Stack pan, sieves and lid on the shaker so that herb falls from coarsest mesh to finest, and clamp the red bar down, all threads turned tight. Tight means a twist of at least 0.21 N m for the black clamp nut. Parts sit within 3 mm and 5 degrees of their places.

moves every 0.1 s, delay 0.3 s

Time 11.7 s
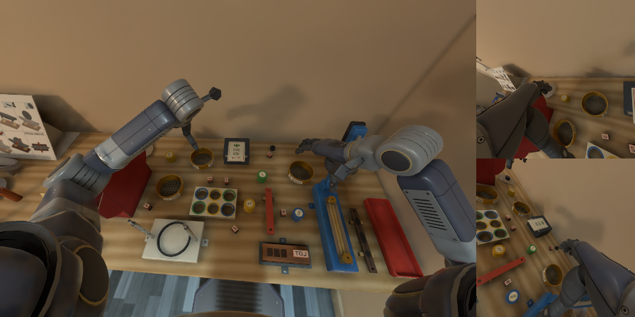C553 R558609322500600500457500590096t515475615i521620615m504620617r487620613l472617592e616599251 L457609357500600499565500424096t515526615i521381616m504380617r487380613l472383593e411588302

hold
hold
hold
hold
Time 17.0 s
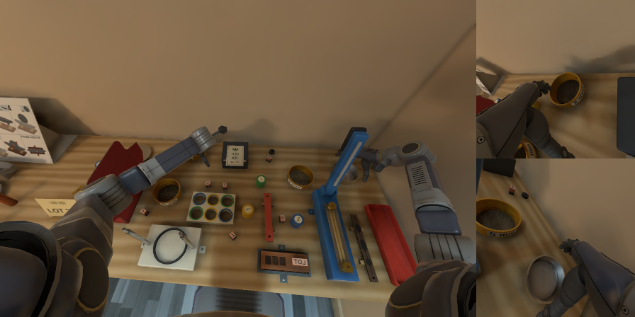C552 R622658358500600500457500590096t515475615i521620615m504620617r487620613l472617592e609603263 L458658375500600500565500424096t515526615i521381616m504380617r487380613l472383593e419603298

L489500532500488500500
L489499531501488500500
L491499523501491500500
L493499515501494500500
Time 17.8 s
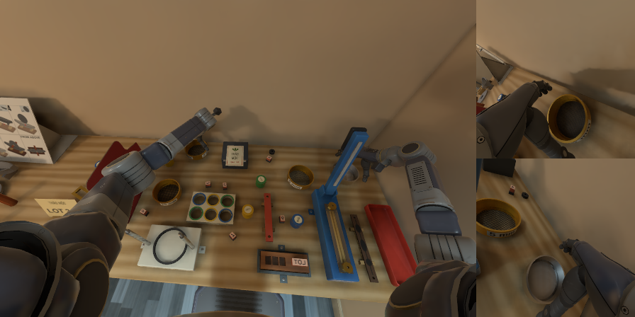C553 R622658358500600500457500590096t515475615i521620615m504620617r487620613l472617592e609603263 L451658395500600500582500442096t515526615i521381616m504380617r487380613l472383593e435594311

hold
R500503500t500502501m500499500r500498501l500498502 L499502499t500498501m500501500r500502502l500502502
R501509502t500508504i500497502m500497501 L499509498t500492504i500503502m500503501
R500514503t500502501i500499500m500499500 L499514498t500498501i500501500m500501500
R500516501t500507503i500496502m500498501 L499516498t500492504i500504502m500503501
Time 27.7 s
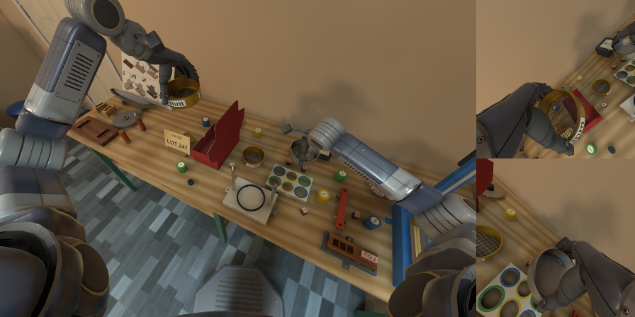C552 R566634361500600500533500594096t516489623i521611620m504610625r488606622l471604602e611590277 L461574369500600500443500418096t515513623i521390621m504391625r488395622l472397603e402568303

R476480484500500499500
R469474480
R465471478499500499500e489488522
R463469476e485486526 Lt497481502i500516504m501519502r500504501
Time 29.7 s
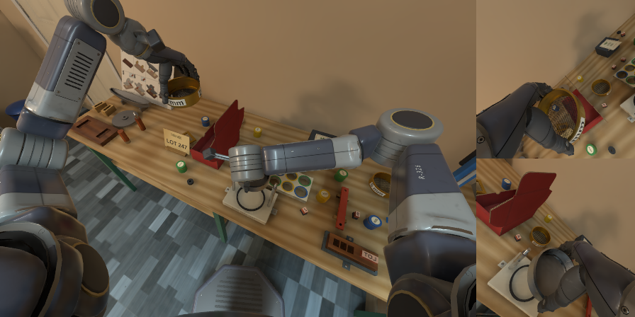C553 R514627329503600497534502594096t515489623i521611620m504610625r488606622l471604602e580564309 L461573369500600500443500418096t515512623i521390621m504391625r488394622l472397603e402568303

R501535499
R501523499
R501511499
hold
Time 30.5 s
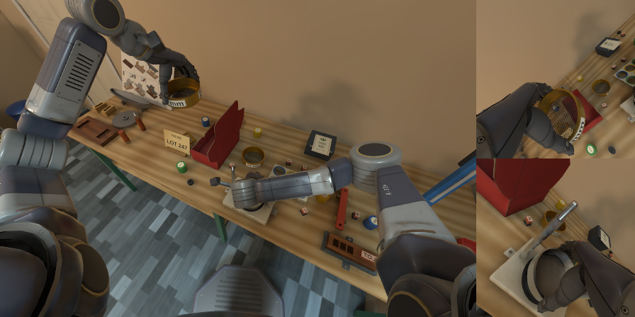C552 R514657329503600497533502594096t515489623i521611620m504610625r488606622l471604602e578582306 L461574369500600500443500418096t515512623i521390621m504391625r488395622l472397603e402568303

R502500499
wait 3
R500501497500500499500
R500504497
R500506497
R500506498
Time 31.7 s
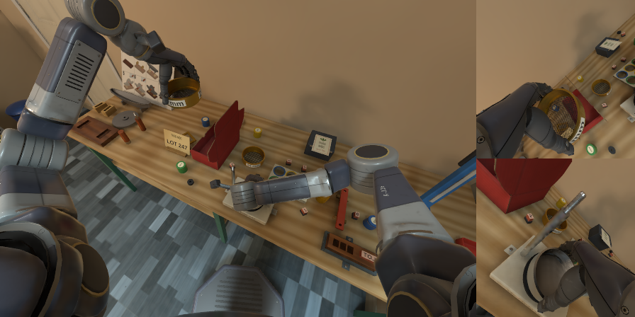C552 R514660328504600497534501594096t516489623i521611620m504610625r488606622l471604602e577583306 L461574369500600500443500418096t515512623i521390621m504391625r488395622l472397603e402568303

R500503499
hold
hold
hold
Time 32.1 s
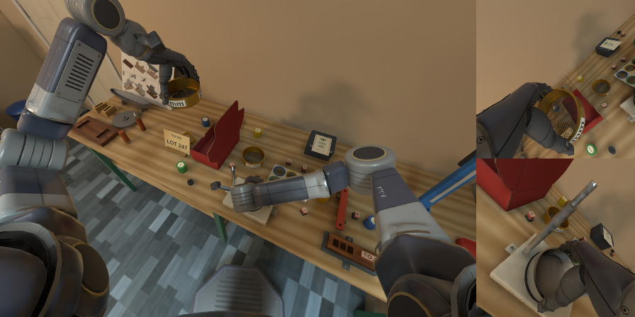C552 R514662328504600497534501594096t516489623i521611620m504610625r488606622l471604602e577584305 L461574369500600500443500418096t515512623i521390621m504391625r488395622l472397603e402568303

Rt498510502i499491503m501490502r500498500
Rt500501500i500500501m500500501r500500501
Rt500499500i500501499m500501499r500502499l500502499
Rt500498500i500502498m500502498r500503498l500503498
Rt500497499i500503497m500503497r500504497l500504497
Rt500494498i500509494m500507495r500508495l501504497
Rt500487492i500515489m500510492r500511493l500509493
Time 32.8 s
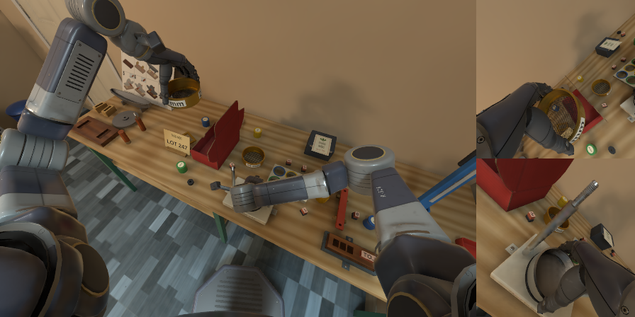C552 R514663328504600497534501594096t516487622i521613620m504612625r487607622l471604602e577584306 L461574369500600500443500418096t515512623i521390621m504391625r488395622l472397603e402568303

Ri500510493m500506495
Rt498494495i500503498m500502498l500506495
Rt500500499i500497503l500504497
Ri500495504
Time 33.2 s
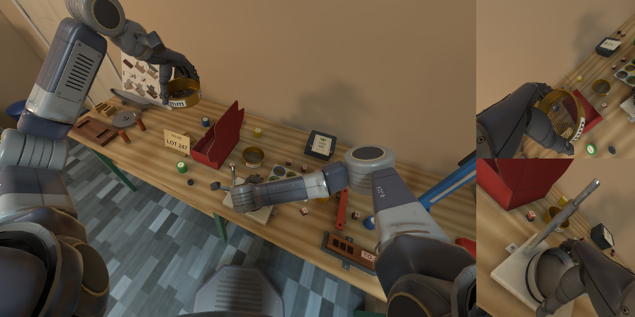C552 R514663328504600497534501594096t516479620i521622613m504618619r487615617l473608600e577584306 L461574369500600500443500418096t515512623i521390621m504391625r488395622l472397603e402568303

Ri500494505l499504497
Rl499503497
hold
R501499499
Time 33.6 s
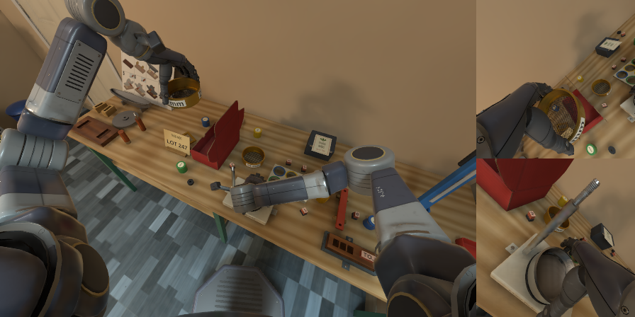C552 R514663328504600497534501594096t515474615i521624612m504621617r487620614l473614595e577584306 L461574369500600500443500418096t515512623i521390621m504391625r488395622l472397603e402568303

hold
R501495499
R501487499
R501475499500501500500
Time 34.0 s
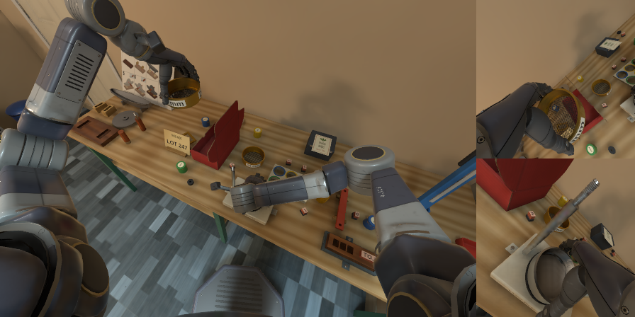C552 R514663328504600497534501594096t516474615i521619616m504620617r487620614l472614595e577584306 L461574369500600500443500418096t515512623i521390621m504391625r488395622l472397603e402568303

R501462499500502500500e503482505
R501452498500504500500e503478506
R500448498500505500500e502477506
R503447498500505500500e504479504 L504500496
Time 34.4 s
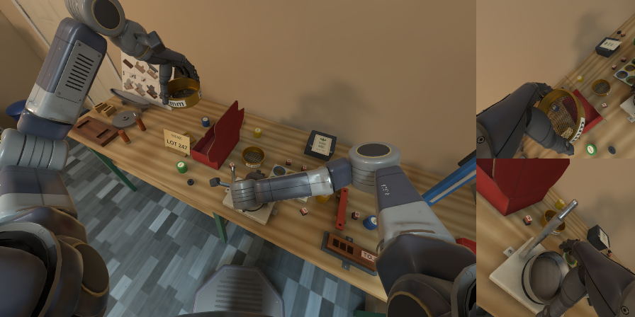C552 R514655328504600497535501594096t516474615i521619616m504620617r487620614l472614595e578582306 L461574369500600500443500418096t515512623i521390621m504391625r488395622l472397603e402568303

R509448496500506500500e507475503 L511504491
R521457492500507500500e516467500 L521509483
R536473487501507500500e529480491 L531513476500500501500
R546491483501507500500e540498482 L538517471
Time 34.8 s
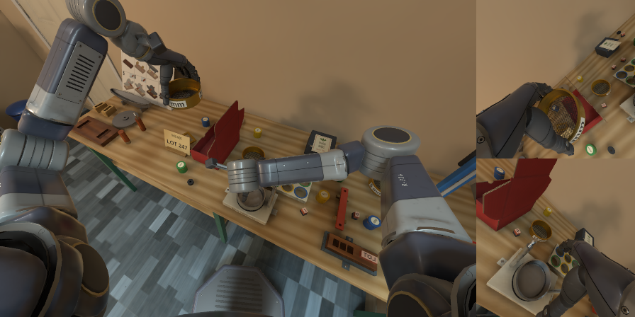C552 R515632328503600497541501591096t516474615i521619616m504620617r487620614l472614595e579572308 L462574369500600500443500418096t515512623i521390621m504391625r488394622l472397603e402568303

R550506481500507501500e544506475 L543519469
R550514482500506501500e543503471 L543520468499501501500
R548517482500505500500e543500468 L542520468
R548517484500505500500e540498463 L541520468
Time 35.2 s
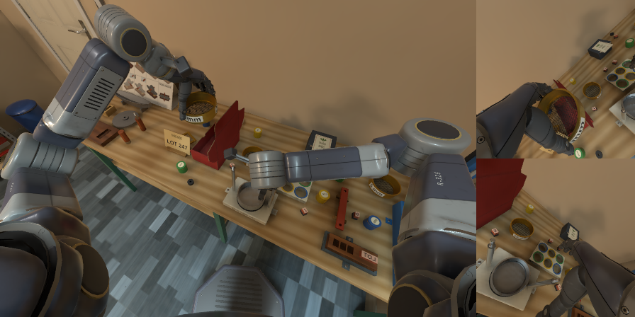C552 R531623322503600498551500586096t516474615i521619616m504620617r487620614l472614595e591565305 L475581358499600500443500418096t515512623i521390621m504391625r488395622l472397603e404572304

R549517486500505500500e540496457 L541520468i499518505m500519502r501505501
R550516489500505500500e536492454 L540522468500500501500
R551516493501506500500e532488453 L539524469
R552515498501506500500 L536529472
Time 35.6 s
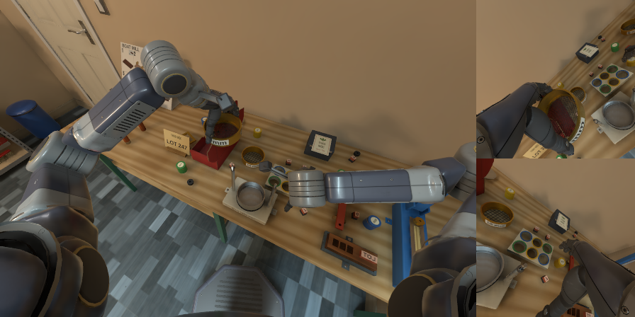C552 R552631315502600498557501582096t516474615i521619616m504620617r487620614l472614595e609565290 L493591345498600499442499418096t515512623i521390621m504391625r488395622l472397603e410576308

R551514502500505500500 L530537476e521515504
R551513506500505499500 L522544482e513519498
R550512509501506499500 L513550488500501500500e505525491
R549511513501506500500 L505553494e499528486
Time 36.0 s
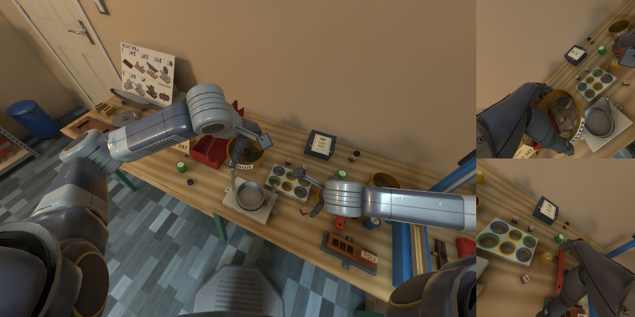C552 R574638313501600498564501577096t516474615i521619616m504620617r487620614l472614595e623560269 L509603333497600499442498418096t515512623i521390621m504391625r488395622l472397603e421579313

R548511517501505500500 L500554498e494527483
R548511518500505500500 L499553499e494525483
R548510519500505500500 L499551499e495522483
R548509519501505500500 L499543499e497518486
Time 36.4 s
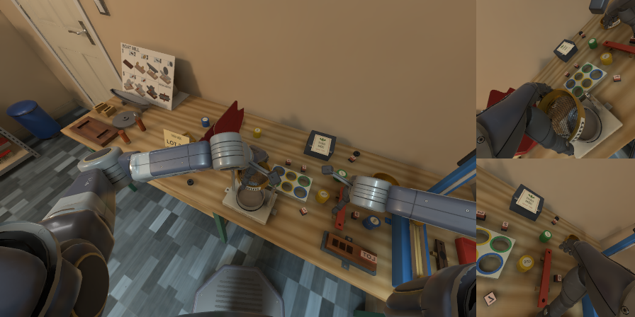C552 R596644318501600499570501571096t516474615i521619616m504620617r487620614l472614595e628556254 L515625329497600499442497419096t515512623i521390621m504391625r488395622l472397603e424590310

R548510519501506500500 L499531499e498512490
R547511518501506500500 L498517499
R547510519501505499500e499508509 L498506499
R547509519501505499500e497507514
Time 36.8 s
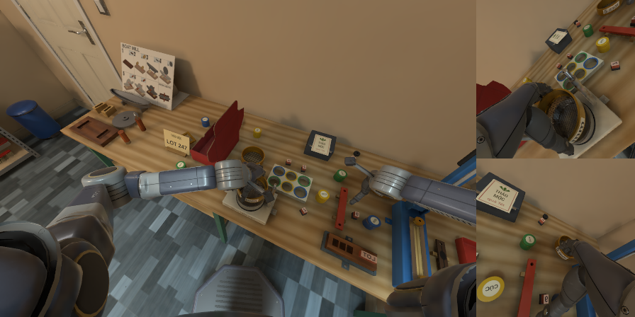C552 R618649327500600499575501566096t516474615i521619616m504620617r487620614l472614595e629555251 L515646328497600499442497419096t515512623i521390621m504391625r488395622l472397603e422599303

R547510519501505500500e497511514
R546509518501505500500e496514515
R544508518501505499500e494513520
R537507515501504499500
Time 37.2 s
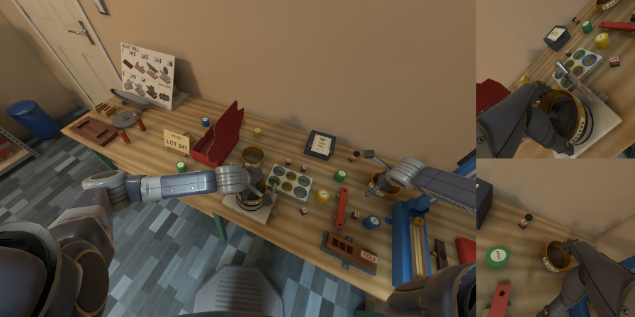C552 R639654335500600499580501560096t516474615i521619616m504620617r487620614l472614595e628557254 L515649328497600499442498419096t515512623i521390621m504391625r488395622l472397603e422601301

R526506510501503499500 L499500499
R515502505
R506500501
R500498500500501500500
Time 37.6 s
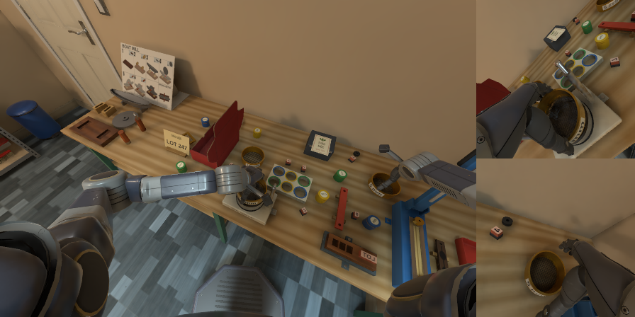C552 R657658343499600500584501554096t516474615i521619616m504620617r487620614l472614595e626563261 L515649328497600499442498419096t515512623i521390621m504391625r488395622l472397603e421601301

hold
Lm502518501
R499499499
hold
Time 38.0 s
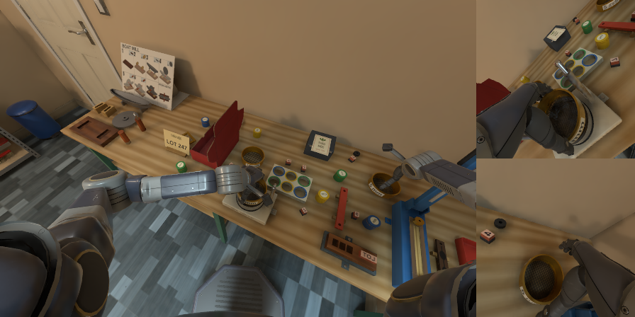C552 R660659344499600500585500553096t516474615i521619616m504620617r487620614l472614595e625566263 L515649328497600499442498419096t515512623i521390621m504391625r488395622l472397603e421601301

R498499499 L498499499
R497498499
hold
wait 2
R499505500t500502501i500499501m500498501r500498501l499501499 L499502499
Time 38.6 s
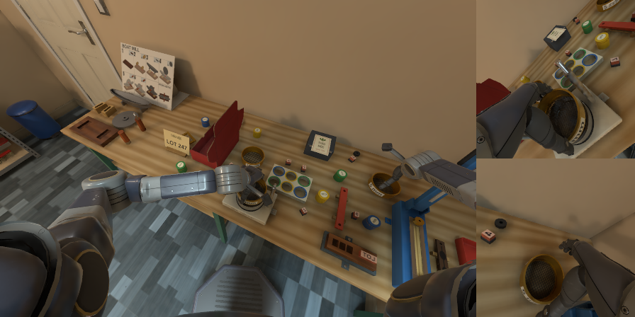C552 R659659344500600500585500553096t516474615i521619616m504620617r487620614l472614595e625566263 L514649328497600499442498419096t515512623i521390621m504391625r488394622l472397603e421601301

R499512500t500508504i500496502m500497501 L498505499499499500500
R499515500t500503502i500498501m500498501 L498506499
R499515500t500508503i500495502m500497501l500502498 L499506499
R499514499t500499499i499500500m500499500e496516502 L499506499
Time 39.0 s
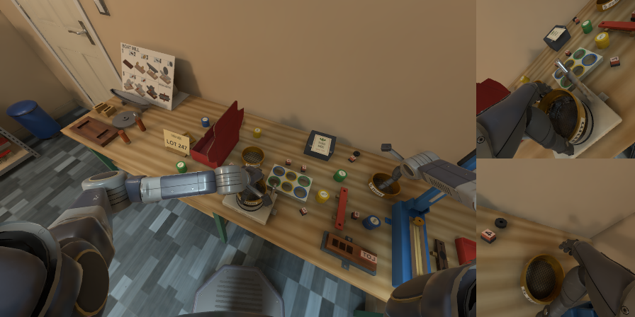C552 R659660344500600500585500553096t515475616i521619616m504619617r487619614l472613596e625566263 L514650328497600499442497419096t515512623i521390621m504391625r488394622l472397603e421601301

R499512499t500497498i500501499m500501500e496516499 L499506499
R499509498i500503499m500501500 L499505499
R499507499 L499504499
R499505499 L499502499
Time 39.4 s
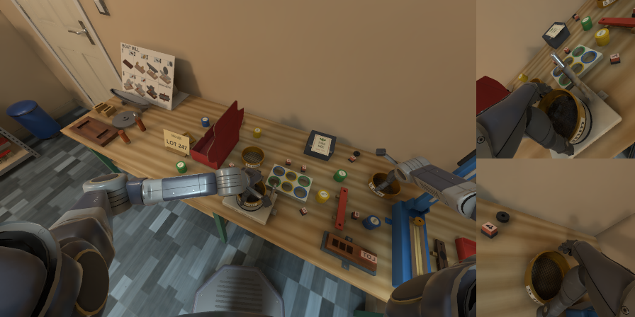C552 R659667344499600500585500553096t515481618i521615618m504617618r487619614l473612596e624572264 L514653328497600498442497418096t515512623i521390621m504391625r488394622l472397603e421603300

R498504499
hold
hold
hold
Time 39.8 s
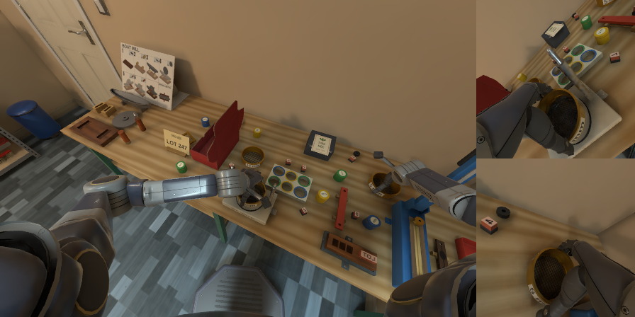C552 R659670344500600500585500553096t516477616i521618617m504618618r487619614l473612596e623576265 L514655328497600498442497418096t515512623i521390621m504391625r488394622l472397603e421603299

Rt500504503i500494503m500495503r500495503l499489507 L499501499t498491502i499509503m500509502r500503501
Lt500499500i500500501m500500501r500500501
Ri500495503m500495503r500496503 Lt500501500i500499499m500499499r500498499l500499499
Rt500502501i500502499m500496503r500496503l500496502 Lt500502499i500498498m500498498r500497498l500497498
Rt500502501m500496503r500496503l500494503 Lt500502499i500498497m500496497r500496497l500496497
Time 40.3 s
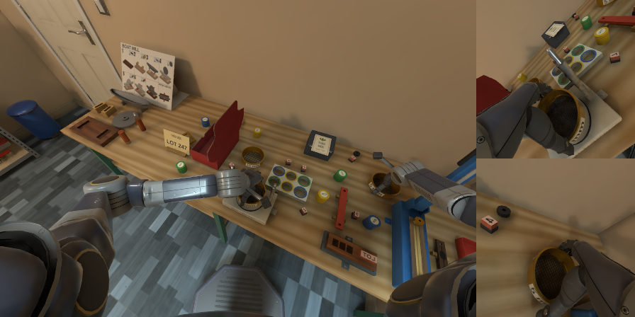C552 R659671344500600500585500553096t515477617i521617618m504617619r487617615l473609599e623576265 L514655328497600499442497418096t515513622i521390621m504391625r488394622l472397603e421603299

Rt500502501m500495503r500495503l500494502 Lt500506498i500492494m500493495r500492495l500493496
Rt500497498m500495502r500494502l500495502 Lt500512493i500488491m500490492r500491494l500489492
Rm500494501r500494501l500501500 Li500492495m500494495r500491494
Rm500495501r500495501 Lt499506495i500498499
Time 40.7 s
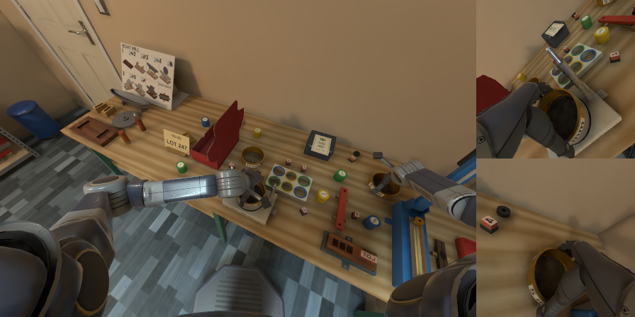C552 R659671344500600500585500553096t515482620i521615619m504611623r487611619l473595607e623576265 L514655328497600498442497418096t516516621i521387619m504388623r488391620l472396603e421604299

Rt500499500m500501500r500501500l499510495 Li500504503l499496496
Rt500510504i500495502m500499501r500502500l499511494 Li500504503m500501500
Rt500521506i500489504m500495501
Rt500528506i500486505m500492501 Li500501501
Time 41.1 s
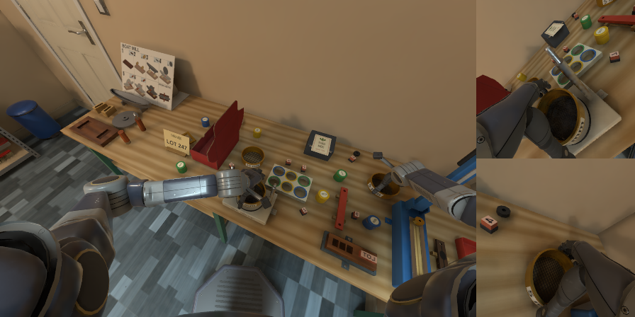C552 R659671344500600500585500553096t516479618i521616618m504604625r487604621l473593608e623576265 L514655328497600498442497418096t515527615i521376612m504379617r488381613l472386595e421603299

Rt499522503m500488501
Rt499521503i499488504m500484501r500498500l500502499 L499494500
Rm500483501 L499486500
R500495500m501483501r500498500 L499473499
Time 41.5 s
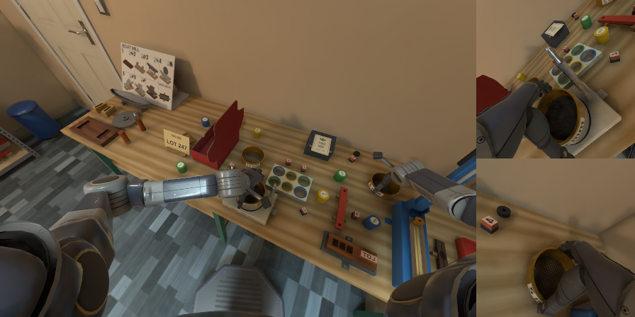C552 R659671344500600500585500553096t516488622i521610620m504608625r487606621l472600604e623576265 L514655328497600498442497418096t515526615i521380615m504380617r488380613l472386595e422603299

R499486499500499499500 L499459499500500499500e500484513
R493476497500498499500 L498449500500499499500e501479517
R482469492500496500500m501483501l500499501 L496445501e502477517
R470469486501494500500 L489447505501498500500e498477513
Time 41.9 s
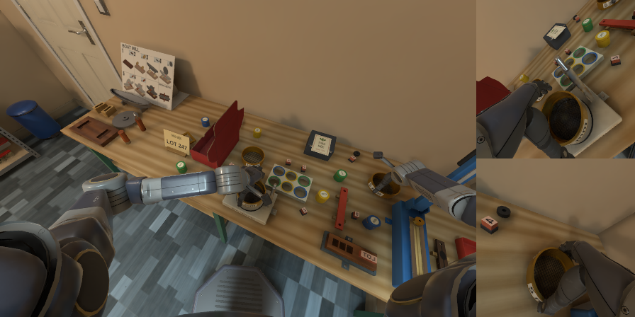C552 R659670344499600500585501553096t516489622i521610621m503608625r487604621l472602604e623576265 L514649328497600498442497418096t515526615i521381615m504380617r488380613l472386595e421602301

R459474482500493500500 L480452513501498500500e489477508
R451480480500492500500 L471459520500498499500e480480500
R450481480500492500500t498520503l500503499 L464467526e474484493
R450481479500493500500 L460472529500499500500e473486490
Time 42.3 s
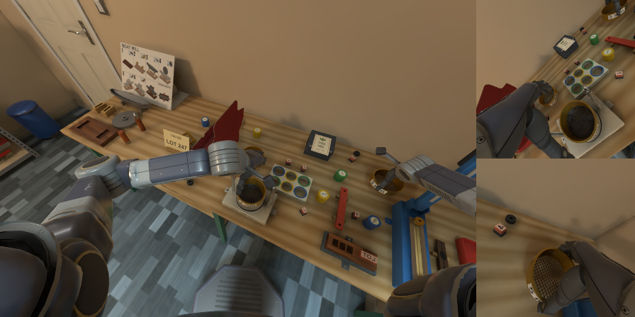C552 R652659341500600500582500558096t516488622i521609621m504607625r487604621l472601604e627567257 L512626330498600499444498417096t515526615i521381615m504380617r488380613l472386595e421592307

R450481479499493501500l500499500 L459474529500498500500e475487489
R451481479499493501500 L459474529e478488489
R451481479500493500500l499501499 L459474529501498500500e481488490
R450481480500493500500 L459474529501498499500e483487491
